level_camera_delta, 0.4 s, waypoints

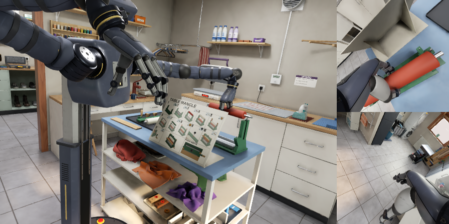R -63 83 463, 0 100 0, 96 0 -27, 96, tips 15 -12 123, 21 106 124, 4 106 125, -13 107 122, -28 104 102. L 385 270 1276, 31 91 28, 67 -42 61, 38, tips 14 -21 124, 24 -74 126, 7 -75 125, -10 -43 56, -22 -42 51. Base. Camera 499, 2 24 97, 100 -10 0

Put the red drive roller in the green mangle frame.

R499500500t500500500 L499519500500498500485t507456480i497526493m499525490r500500500l500500500 B500500500
